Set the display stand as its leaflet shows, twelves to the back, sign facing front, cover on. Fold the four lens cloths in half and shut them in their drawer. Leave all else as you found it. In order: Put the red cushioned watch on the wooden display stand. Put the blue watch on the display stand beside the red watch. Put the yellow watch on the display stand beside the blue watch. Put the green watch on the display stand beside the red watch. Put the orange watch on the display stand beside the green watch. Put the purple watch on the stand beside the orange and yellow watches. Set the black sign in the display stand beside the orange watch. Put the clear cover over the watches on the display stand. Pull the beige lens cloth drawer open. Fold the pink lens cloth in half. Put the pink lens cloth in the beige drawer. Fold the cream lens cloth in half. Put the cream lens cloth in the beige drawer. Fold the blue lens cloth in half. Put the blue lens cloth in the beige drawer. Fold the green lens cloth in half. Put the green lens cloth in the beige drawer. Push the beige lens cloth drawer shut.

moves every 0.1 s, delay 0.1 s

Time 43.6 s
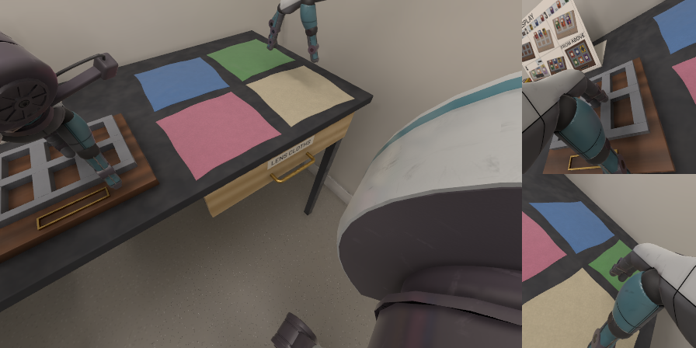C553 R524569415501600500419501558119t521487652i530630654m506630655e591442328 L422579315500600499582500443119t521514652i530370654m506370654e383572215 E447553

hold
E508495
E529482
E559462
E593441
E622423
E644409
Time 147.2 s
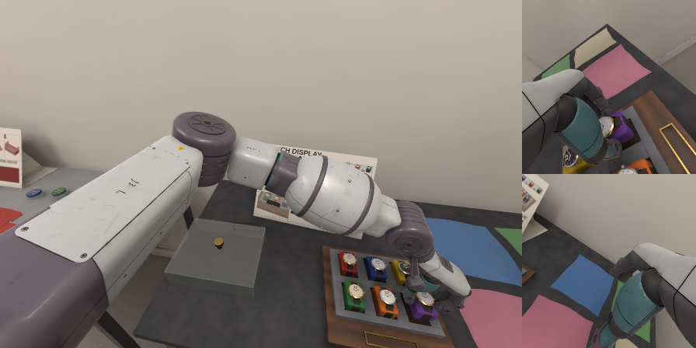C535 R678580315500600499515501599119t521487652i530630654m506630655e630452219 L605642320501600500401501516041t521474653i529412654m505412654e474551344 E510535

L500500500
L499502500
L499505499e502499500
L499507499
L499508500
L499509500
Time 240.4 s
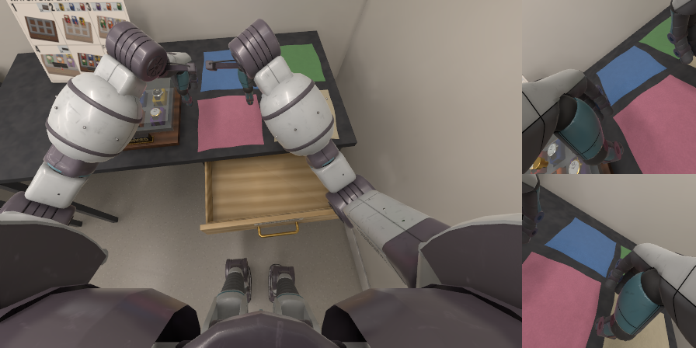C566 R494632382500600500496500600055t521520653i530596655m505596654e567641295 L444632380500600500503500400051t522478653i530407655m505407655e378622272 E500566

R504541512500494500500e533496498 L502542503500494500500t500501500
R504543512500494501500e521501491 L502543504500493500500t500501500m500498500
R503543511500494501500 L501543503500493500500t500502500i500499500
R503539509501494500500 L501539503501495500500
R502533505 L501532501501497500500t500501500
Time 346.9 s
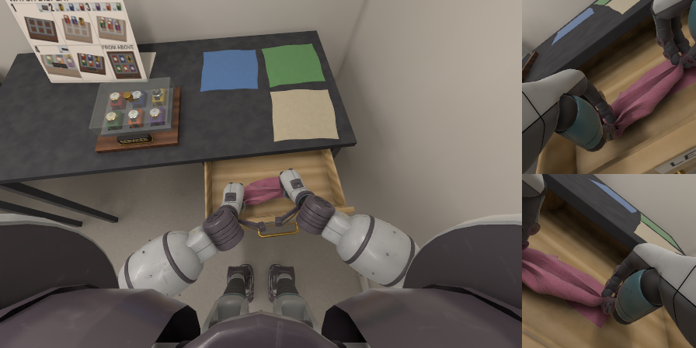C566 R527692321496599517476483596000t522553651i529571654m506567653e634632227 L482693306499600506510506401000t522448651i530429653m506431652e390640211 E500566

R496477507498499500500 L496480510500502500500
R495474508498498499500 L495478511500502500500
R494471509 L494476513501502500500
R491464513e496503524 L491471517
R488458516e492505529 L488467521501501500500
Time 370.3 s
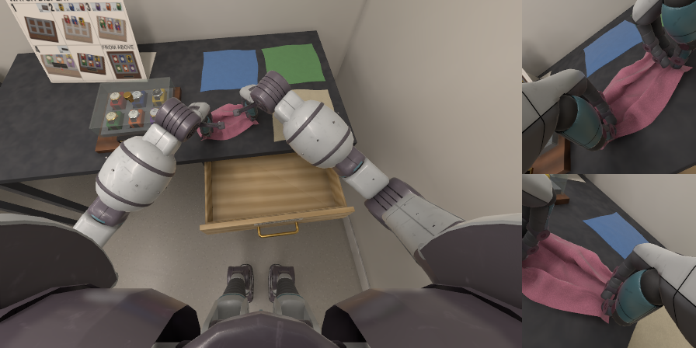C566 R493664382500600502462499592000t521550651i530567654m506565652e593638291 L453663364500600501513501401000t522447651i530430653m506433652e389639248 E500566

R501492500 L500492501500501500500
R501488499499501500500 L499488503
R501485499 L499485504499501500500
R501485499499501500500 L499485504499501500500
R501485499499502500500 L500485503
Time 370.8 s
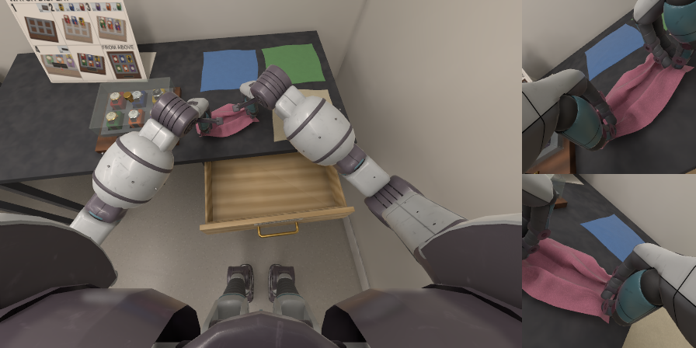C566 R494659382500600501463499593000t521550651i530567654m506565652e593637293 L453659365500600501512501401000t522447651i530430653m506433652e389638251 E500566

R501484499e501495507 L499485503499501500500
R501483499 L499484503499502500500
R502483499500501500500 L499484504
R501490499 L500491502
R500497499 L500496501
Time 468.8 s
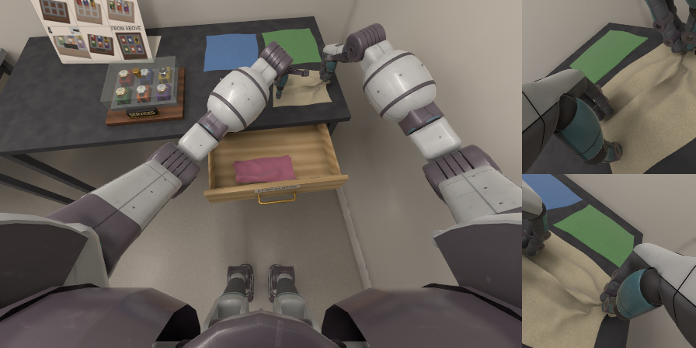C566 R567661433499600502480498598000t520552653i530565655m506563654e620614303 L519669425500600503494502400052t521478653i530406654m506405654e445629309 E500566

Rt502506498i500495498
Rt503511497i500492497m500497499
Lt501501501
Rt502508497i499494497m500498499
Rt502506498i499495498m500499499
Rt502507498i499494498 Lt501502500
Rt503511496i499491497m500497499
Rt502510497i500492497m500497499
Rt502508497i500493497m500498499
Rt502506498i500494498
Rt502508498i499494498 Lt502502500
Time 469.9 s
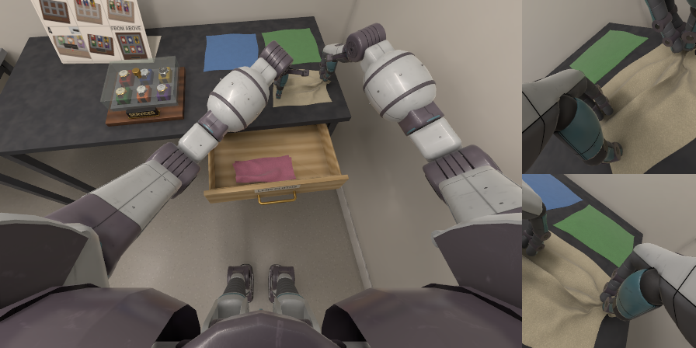C566 R567661433499600502480498598000t520553653i530565655m506563654e620614303 L519669425500600503494503400053t521479653i530406654m506405654e445629309 E500566

Rt503511497i499492497m501498499
Rt502508497i499493497
Rt502506498i500494498m500499500
Rt502508497m500498499 Lt501502501
Rt503510497i500492497
Rt502507498i499494498
Rt502508497i499493497
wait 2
Rt503513496i499491497m500497499
Rt503514495i499489496m500496498
Rt503512496i499491496m500497498
Rt502507498i500494498m500499499
Rt503509497i500493497m501498499
Rt503510497i499492497
Ri499492497
Ri499492497
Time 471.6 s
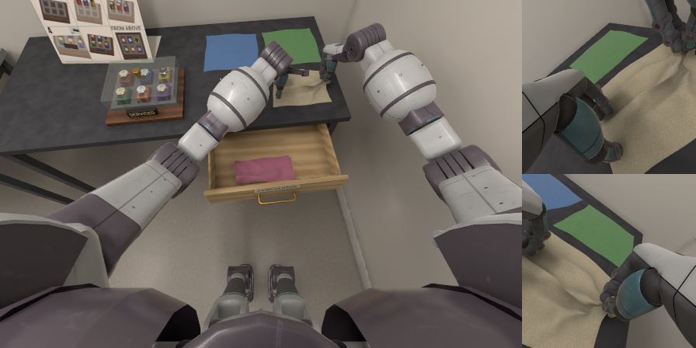C566 R567661433499600502480498598000t520553653i530565655m506563654e620614303 L519669425500600503494503400053t521478653i530406654m506405654e445629309 E500566

hold
Rt503509497 Lt502502500
hold
hold
hold
hold
hold
Lt501502500
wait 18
Lt501501501
hold
hold
hold
Lt501502500
hold
Rt502508497i500493497m500498499
Rt502503499i500497499m500501500
R500501501t502498500i500500499m500503500
R499501501t501492501i500505500m500507501
R499501501499500499500t501496501i499502500m500503501
R499501501t501494500i500504500m500504500
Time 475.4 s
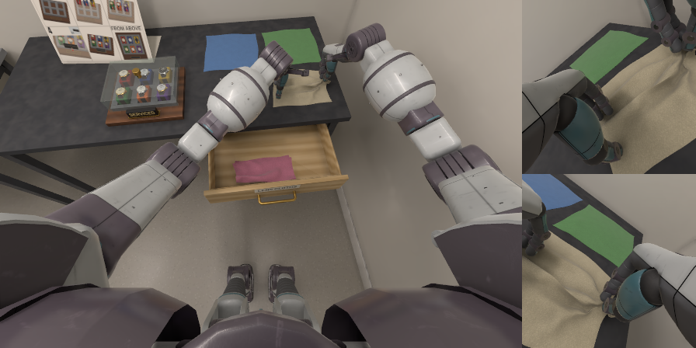C566 R567661433499600502480498598000t520550653i530567654m506567654e620614303 L519669425500600503494503400053t521478653i530406654m506405654e445629309 E500566

R499501501t501498500i500502500
R499502500t500495500i500505500m500505500
R499502501t500498500i500502500m500502500
R499502501t500495500i500504500m500504500
R499501501t500498500i500502500m500502500
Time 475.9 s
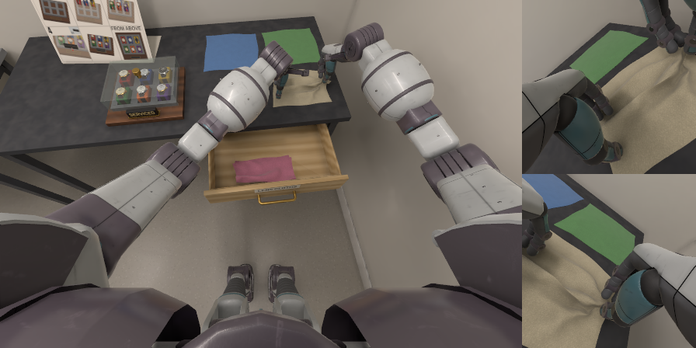C566 R566661433500600501480499598008t521544653i530572654m506573654e619614303 L519669425500600503494503400053t521478653i530406654m506405654e445629309 E500566

R499502501t500495500i500505500m500505500
R499503501t500498500i500502500m500502500
R500504500t500495500i500505500m500504500
R500505500t500498500i500502500m500502500
R500506500t500495500i500505500m500505500
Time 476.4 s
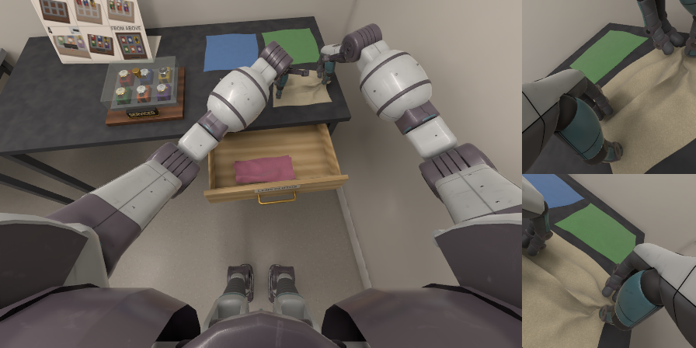C566 R566662433500600501480499598018t521539653i530577654m506577654e618615304 L519669425500600503494503400053t521478653i530406654m506405654e445629309 E500566

R500505500t500498500i500502500m500502500
R500505500t501495500i500505500m500504500e502499500
R500506501t501493500i500507500m500506500
R500507501t500491500i500509500m500510500
R500508500t500490500i500510500m500511500
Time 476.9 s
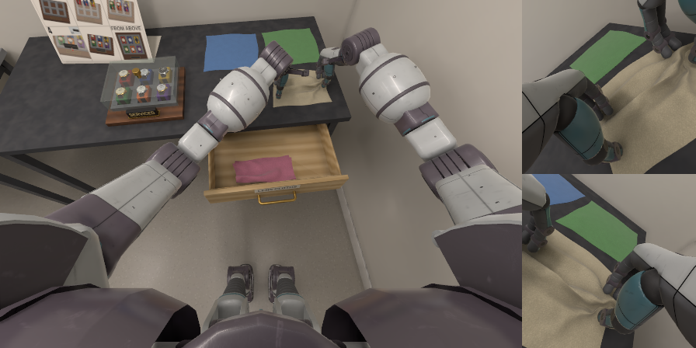C566 R566665433500600501480499598031t521532653i530584654m506583654e618615303 L519669425500600503494503400053t521478653i530406654m506405654e445629309 E500566

R500508500t500489500i500511500m500511500 Lt502502500
R501508500t500489500i500511500m500510500
R500507500m500507500
R500505500
hold
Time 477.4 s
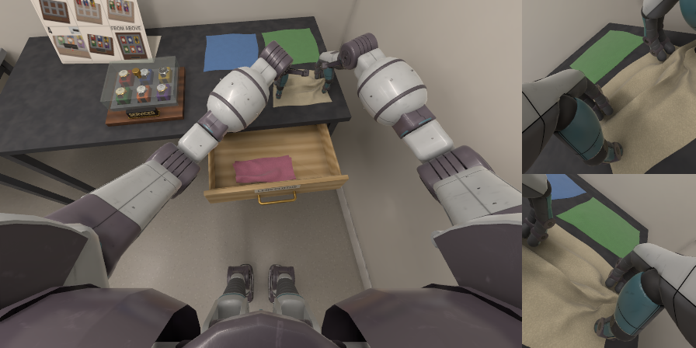C566 R566669433500600501480499598063t521517653i530600654m506600654e617616303 L519669425500600503494503400053t521479653i530406654m506405654e445629308 E500566

R500502500t501498500
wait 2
R500502499t501496500i500502500m500502500 L500502499t501505500i500498500m500498500
R500502497i500501500m500501500 L500502498
R501502496t501492500i500504500m500504500 L500502497t501508500i500496500m500496500
R501502496t501493500i500501500m500501500 L500502496i500498500m500499500
R501502496t501490500i500504500m500504500 L500502496t501510500i500496500m500496500
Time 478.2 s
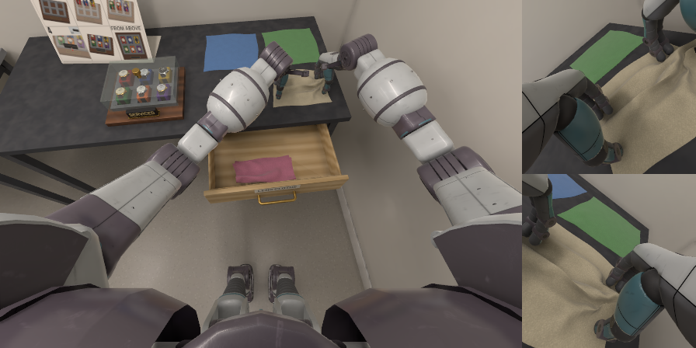C566 R566669432500600501480499598067t521516653i530603654m506603654e618616302 L519669424500600503494503400056t522480653i530403654m506403654e445629308 E500566

R501502496t501493500i499500500m500501500 L500502496t500508501i500499500m500499500
R501502496t501490500i500504500m500504500 L500502496499500500500t500510500i500496500m500496500
R501502496t501493500i500501500m500501500 L499502496t500507500i500499500m500499500
R501502496t500490500i500504500m500504500 L499502496t500509500i500495500m500495500
R501502495t500493500i500502500m500502500 L499501496t500506500i500498500m500498500
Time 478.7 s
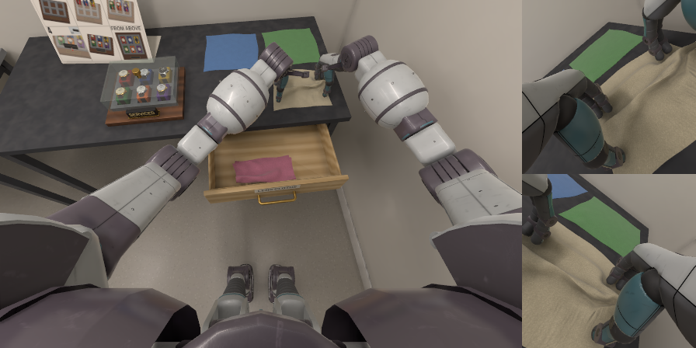C566 R566669431500600501480499598079t522507653i530607655m506607654e619617301 L519669423500600502494502400069t522489653i530399654m506399654e444630307 E500566

R501502495t500491499i500505500m500505500 Lt500509500i500495500m500495500
R501502496i500503500m500503500 L500501497t499506500i500498500m500497500
R501502496t500491499i500506500m500506500 L500501497t499508500i500495500m500495500
R501501496t500494500i500503500m500503500 L500501497t499505500
R501501496t500493499i500505500m500505500 L500501497t500507499i500494500m500494500
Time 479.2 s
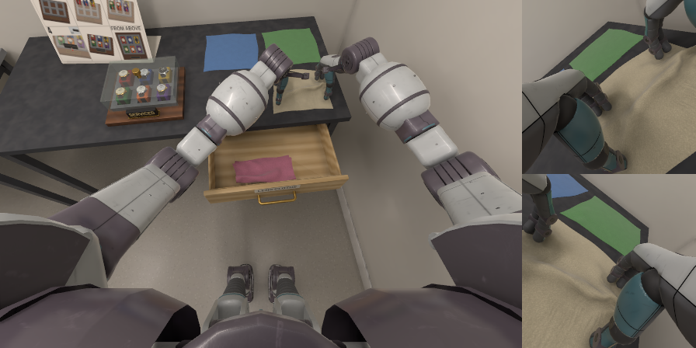C566 R567669429500600501480499598094t522498653i530612655m506612654e620617299 L519669421500600502494502400082t522496653i530394654m505393654e444630306 E500566

R501501497t500496500i500503500m500503500 L500501497t500505499
R501501497t500495500i500505500m500505500 L499501497t500507499i500495500m500495500
R501501497t500498500i500502500m500503500 L499501497t500505500
R501501496t500496499i500505500m500505500 Lt500505500i500495500m500496500
R501501496t500493498i500507500m500507500 L500501498
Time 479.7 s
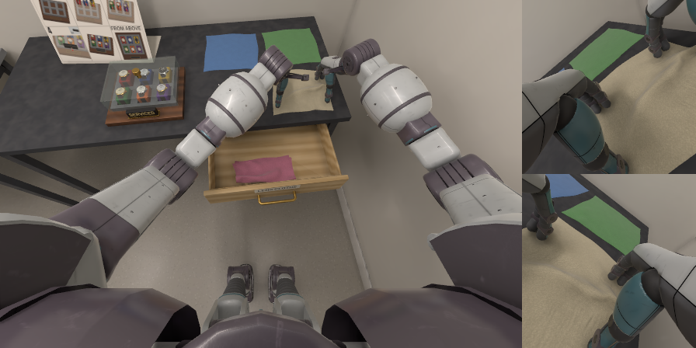C566 R567669427500600501480499598107t522492653i530619655m506619654e621617298 L519669420500600502494502400097t521504653i530386655m505386654e443631305 E500566

Rt500490497i500504500m500509500 Lt500502500
Ri500505499 Lt501500500
Rt500498499 Lt501499500
Rt500503502 Lt501498500
Rt500505502
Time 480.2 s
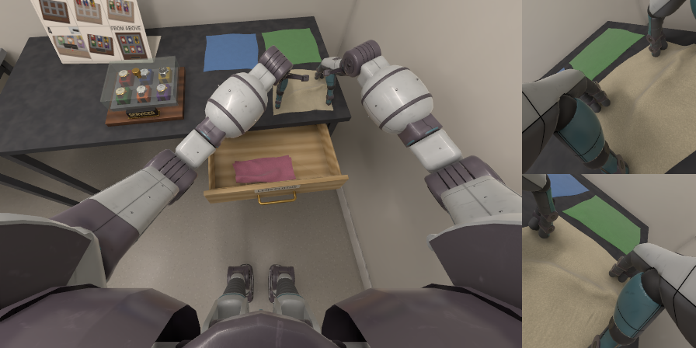C566 R567669426500600501480499598119t522483650i530628654m506629654e622617297 L519669419500600502494502400102t521505653i530383655m505383654e443631305 E500566

Lt500497500
Rt500502501
Lt500496500
hold
Lt501497501
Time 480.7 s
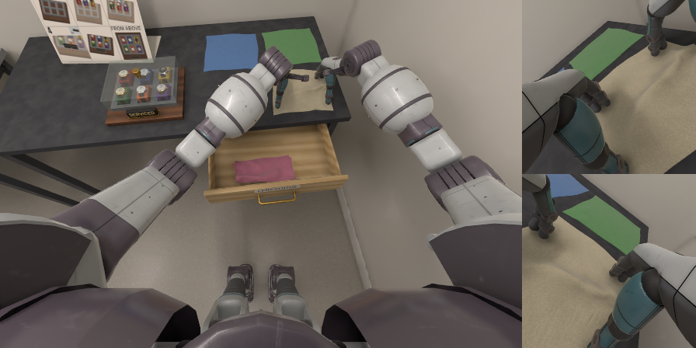C566 R567669426500600501480499598119t522487652i530628654m506629654e622617297 L519669419500600502494502400099t521503653i530383655m505383654e443631305 E500566

R500499500 L500500500
R500497500 L500498500t501497501
R500495500 L500497500
R500494500t500501500i500499500m500499500 L500495500t500499500
R500494500 L500494500t500501500
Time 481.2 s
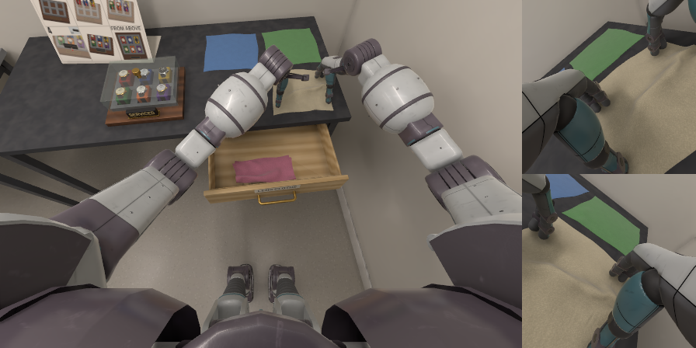C566 R567668426500600501480499598119t522487652i530628654m506629654e622617297 L519668419500600502494502400096t522500654i530383655m505383654e443631305 E500566

R499495500i500497501 L500495500t499500500i499502500m500501500
R499497500t500503501m500497500 L500497501t500498500i499503500
R498499500t500505501i500496501m500498500 L500499503500499500500t499500500i500501500
R498500501i500496500m500496500 L500499504t500499500i500501500
Rt500504501i500499500m500499500 L500500503t500494501i500505501m500503500
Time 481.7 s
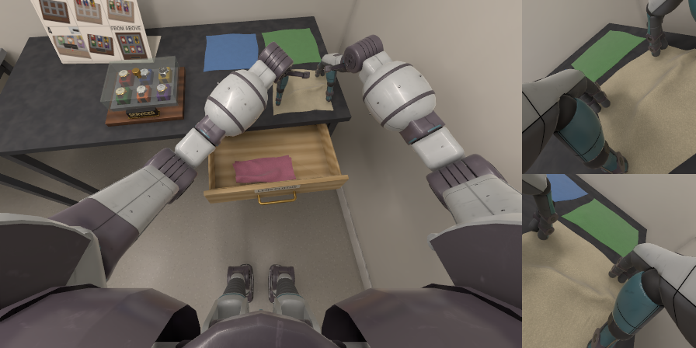C566 R567666426500600501480499598114t522491653i530625655m506626654e622617298 L519666420500600502494502400094t522499654i530385655m505384654e443631306 E500566

R499501501t500509502i500496501m500497501 L500500503499499500500t500498500i500503500
R498500501t499502500i500498500m500497500 L500500503m500501500
Rt499501499i500497500m500495500 L500500504t500495500i500504500m500502500
R499500501t500499499i500498499m500496500 L499501504t500500499i500501500m500503500
R498500501t500502499i500497499m500495500 L499501503500499500500t500498500i500501500m500504500
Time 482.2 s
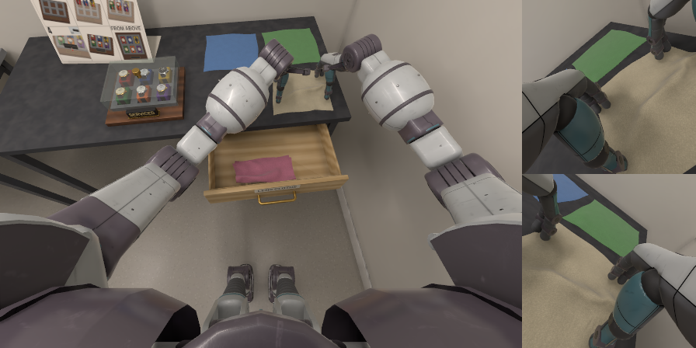C566 R566665427500600501480499598103t521497654i530619655m506621655e622617298 L519666421500600501495501400088t522496654i530389655m505387654e444630307 E500566

Rt500504500i500497500m500495500 L500500503t500498500i500503500m500502500
R498500500t500504500i500495500m500495500 L500500503t500499500i500501500
R498500500t500505500i500494500m500495500 L500500503t500497500i500503500m500503500
R498500501m500495500 L500500503500499500500t500497500m500502500
Rt500504500i500495500m500495500 L500500504t500501500i501500500m500501500
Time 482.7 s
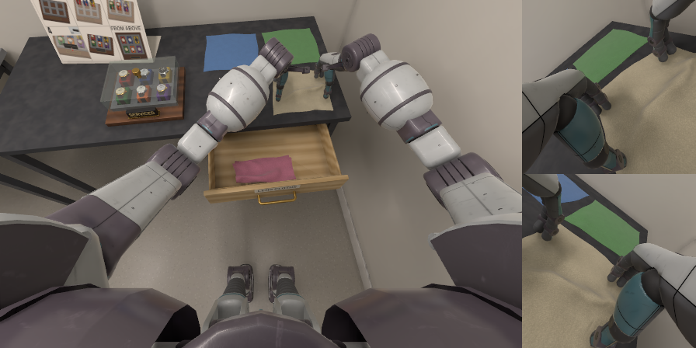C566 R565665427500600501480499598091t521502653i530613655m506614655e621617299 L518666423500600501496501400081t522493654i530392655m505391655e445629308 E500566

R499500501t500504500i500495500m500495500 L500501503t500498500i500501500m500502500
R498500501t500504500m500496500 L500503502t500496500i500503500
R498503501t500504500 L500504501t500501500i500501500m500501500
R499506500t500505500i500496500m500498500 L500504500t499500500m500501500
R500508500t499500500i500499500m500499500 L500505500
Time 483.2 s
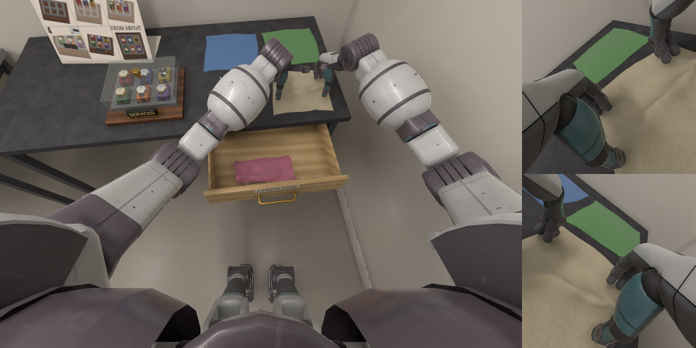C566 R564666428500600501480499598078t522508653i530606654m506607655e620617299 L518667425500600501497501400075t522490654i530395655m506393655e446629308 E500566

R500507500t500501500i500501500 L500506500t500499500
R500506500i500502500 L500505500
R500505500 Le498499501
R500504499 L500502500
L500502500
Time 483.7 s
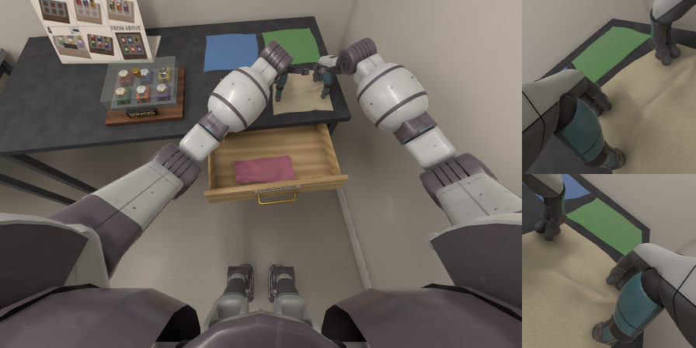C566 R564669428500600501480499598076t521510653i530606654m506606655e619618299 L518669424500600501497501400076t521490654i530394655m506394655e446629308 E500566

R500502500t500499500
hold
Rt500501500i500498500m500498500 Li500501500m500501500
Rt501503500m500499500 Lt501499500
Rt500501500i500499500m500499500 Lt501493500i500504500m500503500
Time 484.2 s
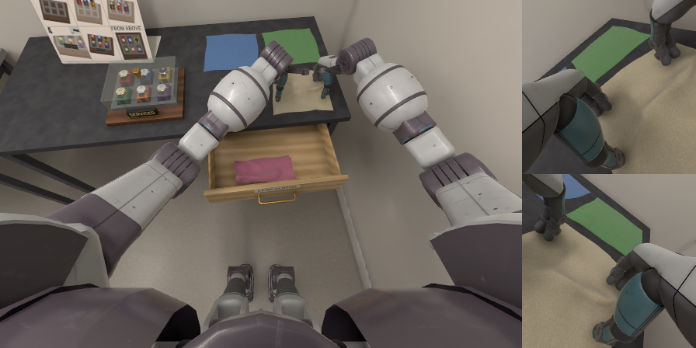C566 R564669428500600501480499598075t521510653i530606654m506606655e619618299 L518669425500600501497501400075t521490654i530394655m506394655e446629309 E500566

Ri500499500m500499500 Lt500499500i500501500m500501500
Rt501501500 Lt501495500i500503500m500502500
Lt501489499i500506499m500504499
Rt501502500i500498500m500499500 Lt501486499i500508499m500505499
Lt501483498i500509499m500506499
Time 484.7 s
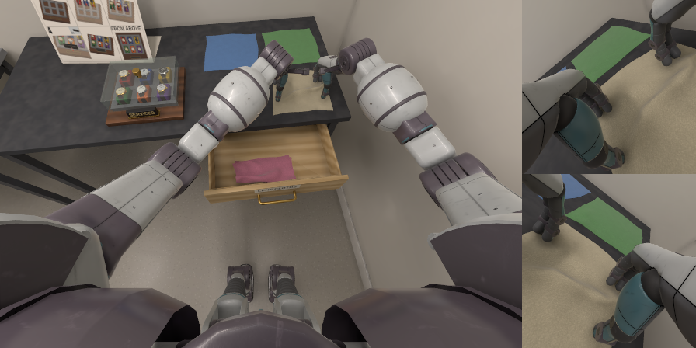C566 R564669428500600501480499598073t521511653i530604654m506604655e619618299 L518669424500600500497500400069t521487653i530399655m506397654e446629309 E500566

Rt501507500i500495500m500497499 Lt501488499m500505500
Rt500503500i500498500m500497500 Lt501495500i500502500m500503500
Rt500504500i500498500m500499500 Lt500504501i500496501m500499501
Rt501511500i500494500m500497500 Lt500509501i500493501m500496501
Rt500503500i500500501m500499500 Lt500510501i500494501
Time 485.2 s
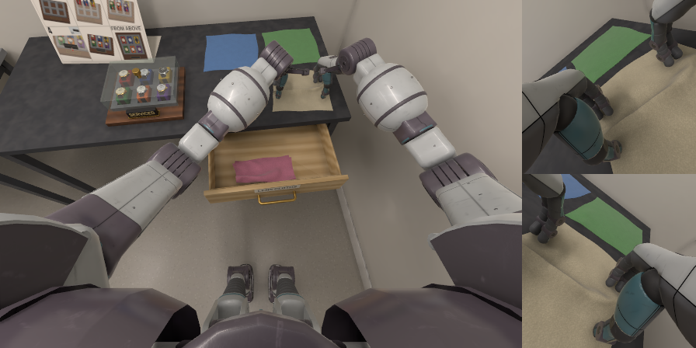C566 R564669428500600501480499598068t521512653i530600654m506602654e619618299 L518669424500600501497501400050t522475653i530406654m506403654e446629309 E500566

Rt501505500i500497500m500498500 Lt500510500
Rt501500500i500503500m500501500 Lt500508500
Rt500501500 Lt500508500
Ri500501500m500499500 Lt500504501i500501500m500502500
Rt500503500i500497500m500499500
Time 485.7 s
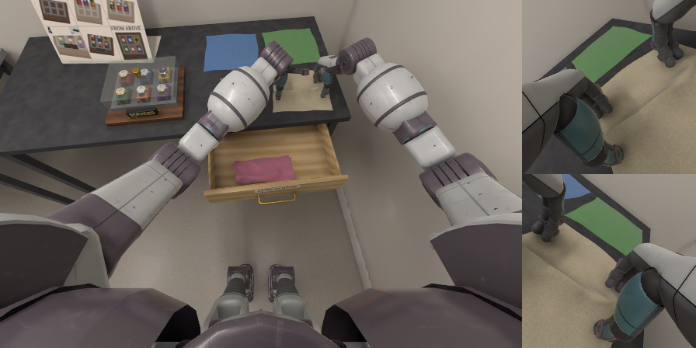C566 R564669428500600501480499598064t521515653i530599655m506601654e619618299 L518669425500600501497501400063t521484653i530400655m506400655e446629309 E500566

Rt501508500i500493500m500497500 Lt500498500i500502500m500501500
Rt500501500i500499500m500499500 Lt500493499i500504499m500501499
Rt500507500i500498500m500498500 Lt501489499i500506499m500503499
Rt501511499i500495499m500496499 Lt501491499
Lt501492500i500503500m500503500
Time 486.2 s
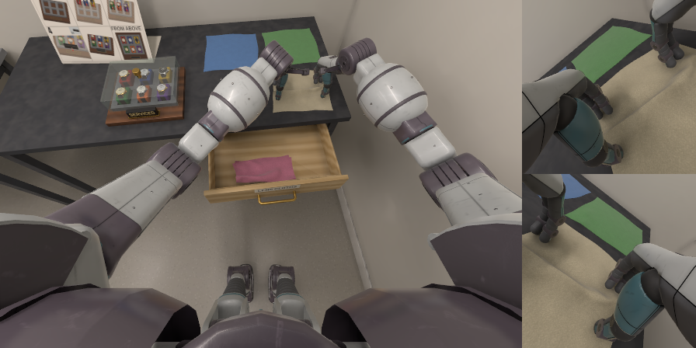C566 R564669428500600501480499598060t521517653i530596655m506598654e619618299 L518669424500600501497501400056t521481653i530405654m506403654e446629309 E500566

Rt501511499i500495499m500496500 Lt500503501i500497501m500500501
Rt500507499i500497500m500497500 Lt500503501i500498501m500500501
Rt500503500i500499500 Lt500501500i500499500m500501500
Rt500498500i500502500m500499500 Lt500499500i500502500
Rt499496501i500504501m500500501 Lt500497500
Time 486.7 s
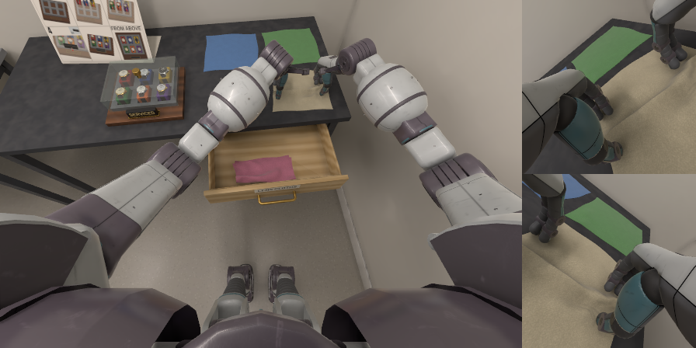C566 R564669428500600501480499598043t522527653i530589654m506593654e619618299 L518669425500600501497501400053t522478653i530405655m506405654e446629309 E500566

Lt500491499i500506499m500502500
Rt499496501 Lt501485497i500509498m500504499
Rt500498501i500498500m500499500 Lt499500500i500501500m500502500
Ri500498500m500498500 Lt500501501i500499501
Rt499500500i500498500
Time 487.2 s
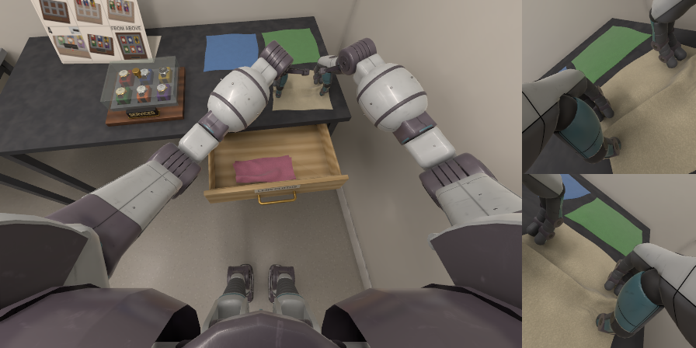C566 R564669428500600501480499598045t522526653i530591655m506592655e619618299 L518669424500600501497501400041t522471652i530411654m506408654e446629308 E500566

Rt500501500 Li500501500m500503500
Rt500505499i500496499m500498499 Lt500496499i500504499m500502500
Rt500511498i500493499m500497499 Lt499500500i500501500m500500501
Rt501517497i500489498m500495499 Li500501500m500502500
Rt501518496i500490498m500494499 Lt500498500i500501500m500501500
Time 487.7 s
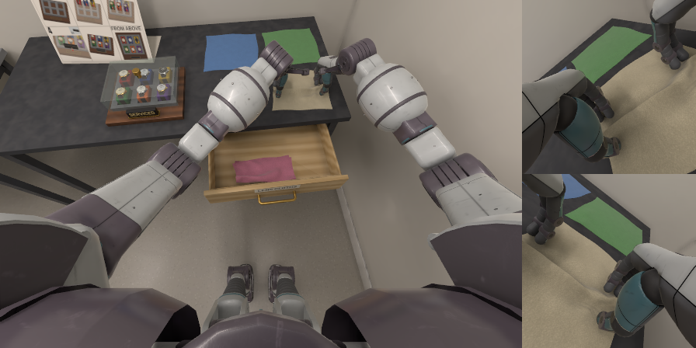C566 R564669428500600501480499598034t522532652i530585654m506589654e619618299 L518669425500600501497501400039t521470653i530412654m506409655e446629309 E500566

Rt501511497m500495499 Lt501490498i500506499m500503499
R500501500t500501500i500498500m500497500 Lt501483497i500510498m500505499
Rt499495502i500501501 Lt501485497
Rt499493503i500502502 Lt499509502i500495502m500500501
R500500500i500502501 Lt499514503i500492502
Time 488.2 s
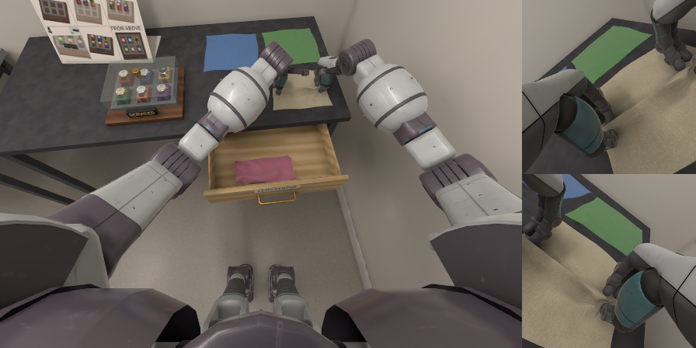C566 R564669428500600501480499598017t522543651i530578653m506583653e619618299 L518669424500600501497501400018t522456650i530422653m506415653e446629308 E500566

Rt500496501
Rt500498501m500499501 Lt500508501
Rt500498501 Lt500507501
Rt500497501 Lt500508501
hold
Lt500507501
Lt500501500i500501500m500501500
Rt500495501i500503501m500501500 L500502498t500496499i500503499m500502499
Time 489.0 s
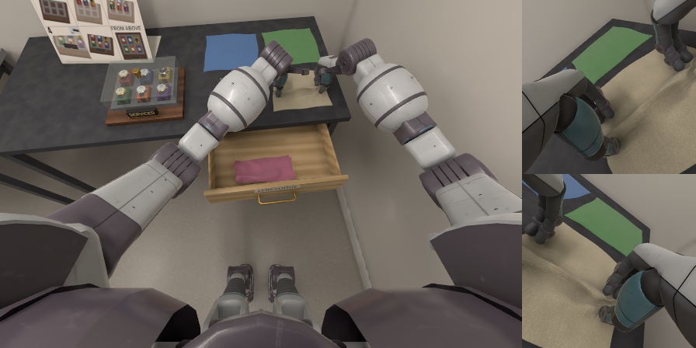C566 R564669428500600501480499598021t522540652i530580654m506582654e619618299 L518669425500600501497501400036t521470653i530414655m506413655e446629309 E500566

R500501499t500493501i500504501m500502500 L500502497t500498500i500503500m500503500
R500501498t500492501i500505501m500503500 Lt500497500i500502500m500501500
Ri500502500m500501500 L500502498t501491498i500506499m500503499
R501502499t500494501 L500502498t501484496i500511497m500506498
R501502499i500499500m500498500 L500501498t502484496i500510497m500506498
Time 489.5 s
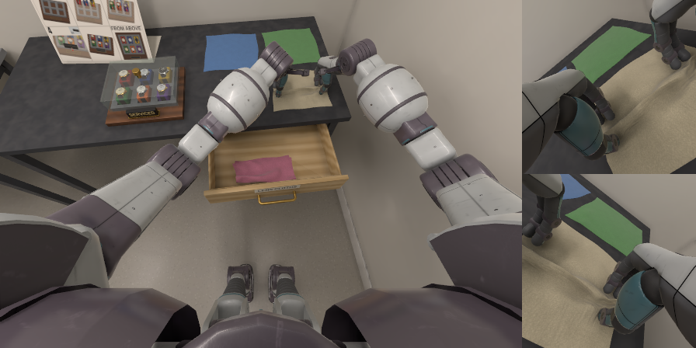C566 R564669427500600501480499598029t522535653i530584655m506585654e620618299 L518669423500600501497501400024t522462652i530420654m506417654e445629308 E500566

R501502498t499495501 L500501498i500507498m500505499
Rt499498501m499500500 L500500498t500495499i500504500m500504500
R500502498t500503499i500496499m500499499 L500500498t500497500i500503500m500503500
Rt500508498i500494498m500497499 Lt500496500i500503500m500503500
R500502501t500508498i500494498 L499501501499500500500t500498500m500503500
